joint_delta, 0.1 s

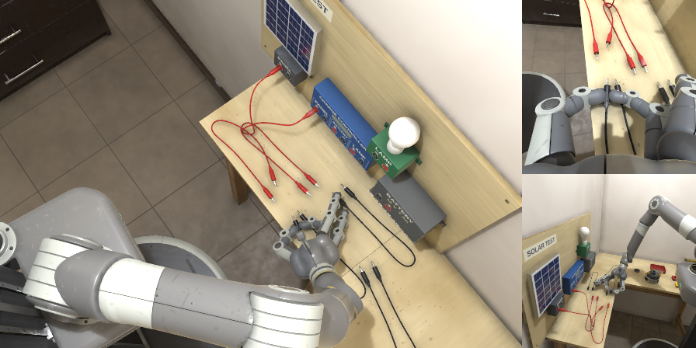R joints 47 63 13 106 34 56 -96, 504 -64 24, 19 76 -63, 98 -11 16, 3, tips 0 -17 158, 30 113 166, 0 10 160, -30 113 166. Torso joints 844. Base. Camera 272 -275 1388, 15 26 -95, 85 -52 0

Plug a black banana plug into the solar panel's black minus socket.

R501491501505497505503497t500511493i500492505m500483490r500492505 B500500500
